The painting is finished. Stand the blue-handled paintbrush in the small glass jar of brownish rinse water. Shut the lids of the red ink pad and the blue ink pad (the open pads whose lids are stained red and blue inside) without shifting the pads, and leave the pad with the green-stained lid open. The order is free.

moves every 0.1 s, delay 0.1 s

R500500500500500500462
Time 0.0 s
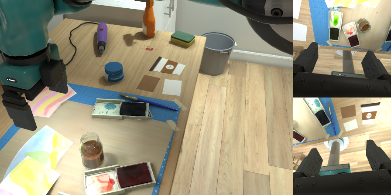C541 R500581457500600500532500595094 L453592349500600500532500595094

R500506494498500501500
R501515484494500502500
R503525472489500503500
R503535461485499505500
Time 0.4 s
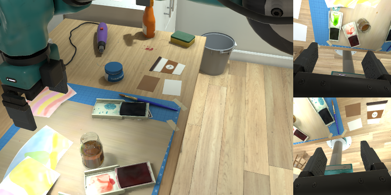C541 R500586452498600493532507595068 L453592349500600500532500595094

R504540454483499506500 L503506504500498500500
R504543451482500506500 L507515510500495500500
R504543452481500506500 L512527517500491500500
R504543452481499506500 L517537523500488500500
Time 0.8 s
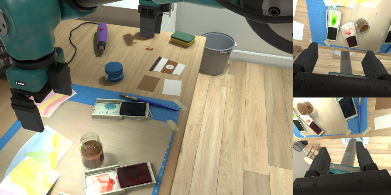C541 R502604432490594469530533590056 L455597352500600500527500596094

R505543451481499506500 L521544528500486500500
R505541452481499506500 L521546528500485500500
R505543451480499507500 L522549530500484500500
R504542452481500507500 L522547529500484500500
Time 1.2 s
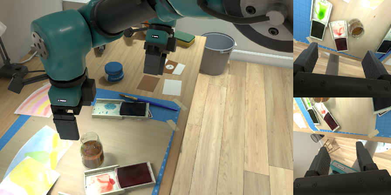C541 R504623411483580443524559577056 L463617365500600500505500600094

R504542452481500506500 L521545528500485500500
R505542451481499506500 L520545528501485500500
R505541453481499506500 L517537524501488500500
R504539456482499506500 L512526516500492500500
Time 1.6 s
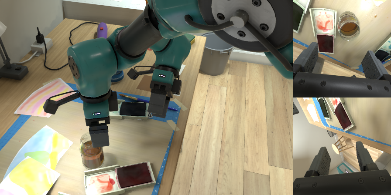C541 R507641390478560423518580557056 L472636377500600500482500598094

R503533463484500506500 L507515510500495500500
R503524473488500504500
R502513485493500502500
R500506493 L500500499
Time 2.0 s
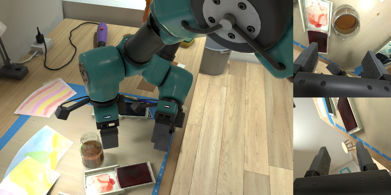C541 R509654375475541413512591540056 L475642381500600500476500597094

R500501499
R500500500
L500500500500500500496
L493505498
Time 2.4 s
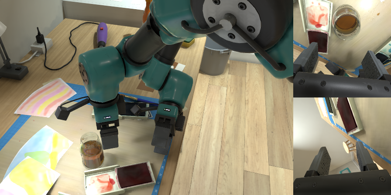C541 R508654375474541412512591539056 L475642380500600500476500597094

L482513496500500500496
L475521495500500500496
L473526495500500500496
L480527495500500500496
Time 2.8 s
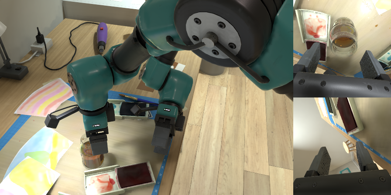C541 R508654375474541412512591539056 L467648379500600500476500597083

L489525497500500501496
L496517499500500501496
hold
L500501500
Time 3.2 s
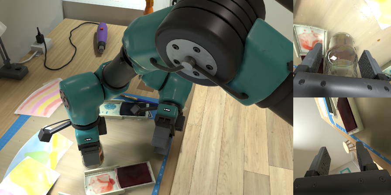C541 R508654375474541412512591539056 L463657377500600500476500597078

L500500500500500500496
hold
L500500500500500500496
hold
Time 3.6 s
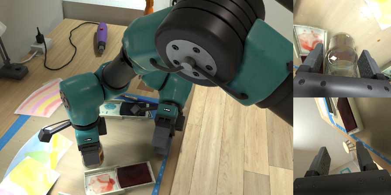C541 R508654375474541412512591539056 L463657377500600500476500597070

L500500500500500500496
hold
L500500500500500500496
hold
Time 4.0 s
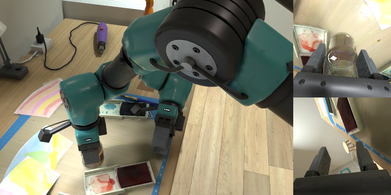C541 R508654375474541412512591539056 L463657377500600500476500597062

L500500500500500500496
hold
hold
hold
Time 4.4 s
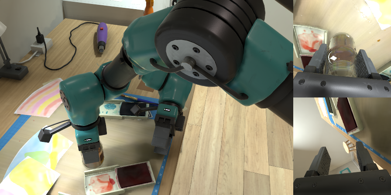C541 R508654375474541412512591539056 L463657377500600500476500597061

L500498501500500500496
L500496502
L499495505
L498495508
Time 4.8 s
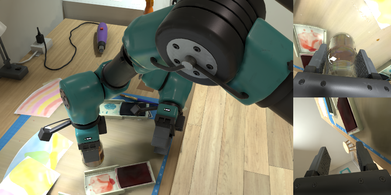C541 R508654375474541412512591539056 L463657378500600500476500597061

L497497511
L497499512
L498502510
L498502506
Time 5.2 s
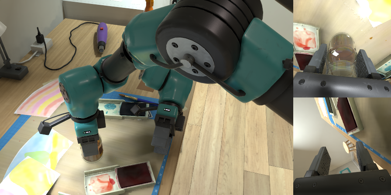C541 R508654375474541412512591539056 L461656383500600500476500597061

L499503503
L500502501
hold
hold
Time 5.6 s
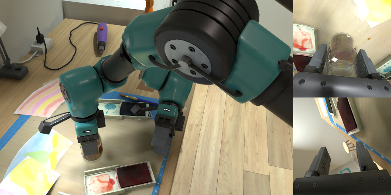C541 R508654375474541412512591539056 L461657384500600500476500597061

hold
L500500500
L500501500
hold
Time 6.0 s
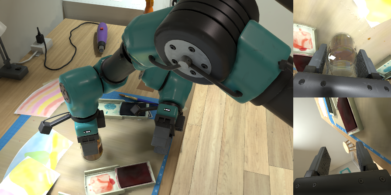C541 R508654375474541412512591539056 L461657384500600500476500597061

hold
L500499500
hold
hold
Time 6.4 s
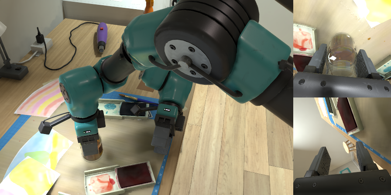C541 R508654375474541412512591539056 L461657384500600500476500597061

hold
L500500500500500500519
hold
hold
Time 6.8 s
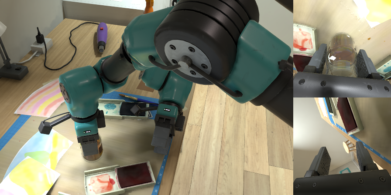C541 R508654375474541412512591539056 L461657384500600500476500597066

hold
hold
hold
L502497501500500500514
L508489502
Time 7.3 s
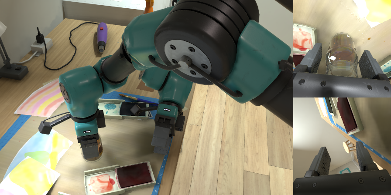C541 R508654375474541412512591539056 L461657384500600500476500597080

L514478503
L521467503
L525466497
L526475479
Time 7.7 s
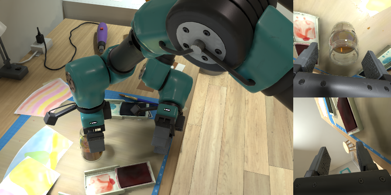C541 R508654375474541412512591539056 L467649385500600500476500597094

L522490463
L517501456
L513506458
L510506466
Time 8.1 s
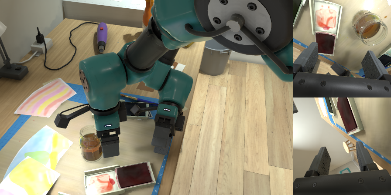C541 R508654375474541412512591539056 L477642372500600500476500597094

L507503479
L503502491
hold
hold
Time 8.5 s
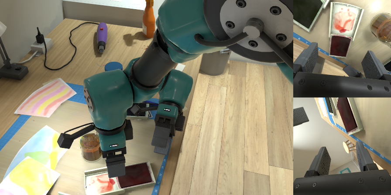C541 R508654375474541412512591539056 L480644362500600500476500597094

hold
R499504495 L496509499501500496495
R499507490 L491520498502500491500
R499509489 L487530497503500487500
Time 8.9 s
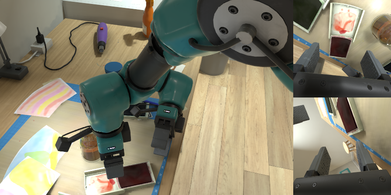C541 R508655373474541412512591539056 L479647361504600501476500597089

R498509489 L486535497504500485500
R497507490 L490534497503500488500
R498504491 L495528499501500494500
R498502493 L498523500
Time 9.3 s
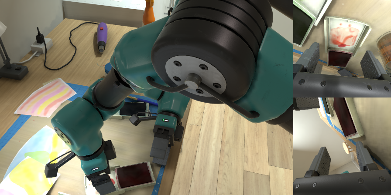C541 R508659369474541412512591539056 L474661360522597505476500597089

R498501495 L499519499
R499501497 L500510500500500500500
hold
L500500500
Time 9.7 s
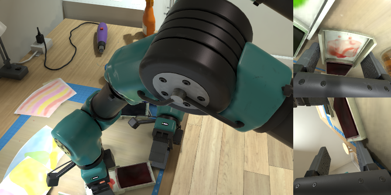C541 R507659367474541412512591539056 L474668360523597505476500597089

L500500500500500500496
hold
hold
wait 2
L500500500500500500496
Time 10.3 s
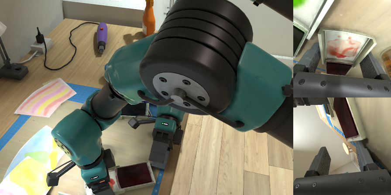C541 R507659367474541412512591539056 L474668360523597505476500597085

hold
L500500500500500500496
hold
L500500500500500500496
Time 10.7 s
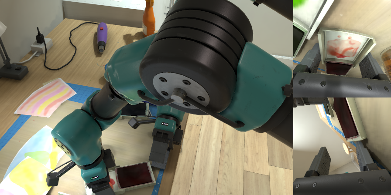C541 R507659367474541412512591539056 L474668360523597505476500597080

hold
L500500500500500500505
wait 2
L500499500500500504500
L500497500498500509500
L500496499496500514500
L500495499496500517500
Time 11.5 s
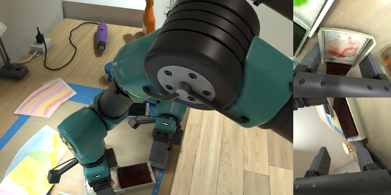C541 R507659367474541412512591539056 L473667360514599503476500597080

L500495500497500516500
L501496501497500514514
L501498501498500508509
L501500501500500503500
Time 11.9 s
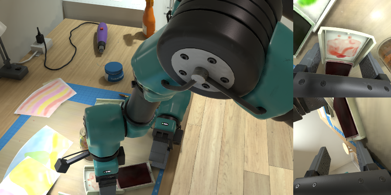C541 R507659367474541412512591539056 L474665360493600498476501597086

L500500500
L499499499
L491497498499500503500
L483496496499500506500
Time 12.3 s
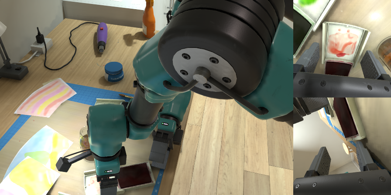C541 R507659367474541412512591539056 L473665360491600498476500597089

L478494495498500508500
L476493494498500509500
L478493495498500508500
L482495496499500507500
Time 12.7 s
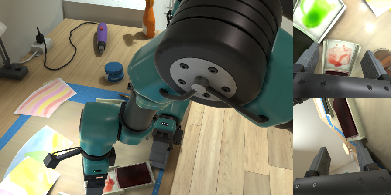C541 R507659367474541412512591539056 L464662358479598495476500597089

L490498498
hold
hold
L500500500
R500499500 L501500500500500500497
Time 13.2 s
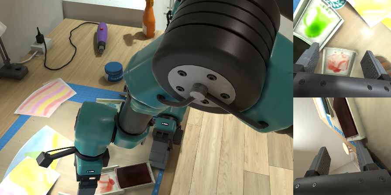C541 R507659367474541412512591539056 L460661357475597494476500597089

R500497500 L504500500500500497500
R500494500 L508501501501501493500
R498494500 L512502503502500489500
R495495499 L515502503503500487500
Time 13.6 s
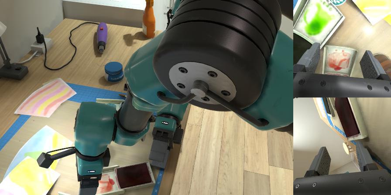C541 R507658367474541412512591539056 L462661357479598495477500597086

R493498498 L516502504503500486500
R493500498 L516502504503500486500
R496502499 L513507503503500489500
R497504499 L509512502502500492500
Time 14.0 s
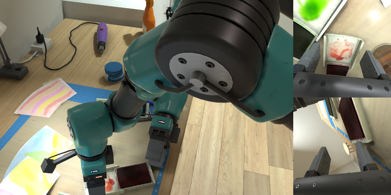C541 R504657366474541412512591539056 L469662359499600500476500597086

R498506500 L505514501
R500506500 L501513500
L500508500
L500503500
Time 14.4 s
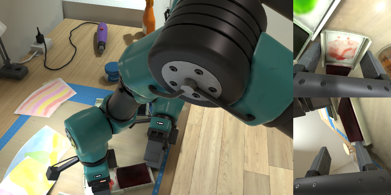C541 R504658366474540412511592539054 L471667359506600502477500597086

hold
L500500500500500500497
L500500500500500500496
hold
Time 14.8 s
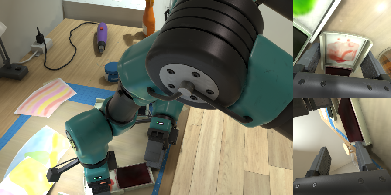C541 R504658366474540412511592539054 L471668359506600502476500597085

L500500500500500499497
R500505500
L500500500500500500500
hold
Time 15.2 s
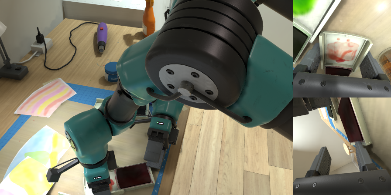C541 R504658366474540412511592538054 L471668359507600502476500597080

hold
L499499499499500504496
L499497499498500508509
L499496499497500511500
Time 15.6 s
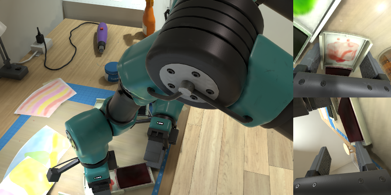C541 R504658366474540412511592538054 L471668359505600501476500597080

L498495499497501512500
L496495499498501510509
L494496499499501507509
L495497499499500504500
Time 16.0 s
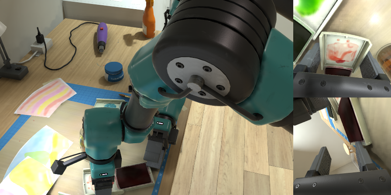C541 R503658366474540412511592538054 L470666359489599497476500597081

L497499499
L498500499500501501500
hold
hold
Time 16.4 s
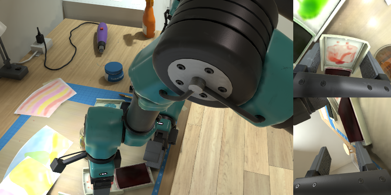C541 R503658366474540412511592538054 L469666359485599496476500597081

L496499499499500502500
L493498498499500505500
L489497497499500506500
L486496497499500505509
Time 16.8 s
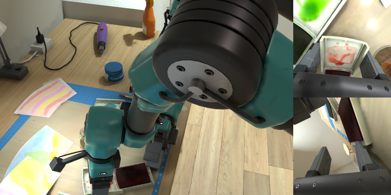C541 R503658366474540412511592538054 L468665358482598496476500597081

L484496496499500504500
L485496496
L487497497
L489497498
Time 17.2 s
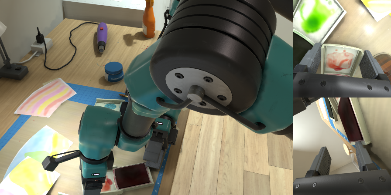C541 R503658366474540412510592538054 L462664357477597495476499597081

L494498498
hold
L499500500
hold
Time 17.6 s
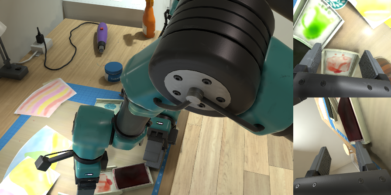C541 R503658366474540412510592538054 L460663356477597495476500597081

L500500500499500501500
R502501500 L500499500499500502500
R502498500 L500498500499500503500
R504497500 L500497500499500504500
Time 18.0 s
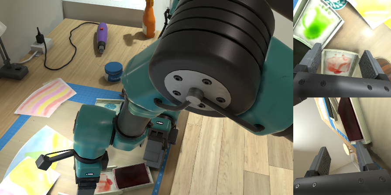C541 R503657366474540412511592539056 L460663356475597494476500597081

R507497501 L501497500499500504500
R508499502500499500500 L502498499500499503500
R507502502 L501499497500498501500
R504506501500500500500 L501500496500497500500
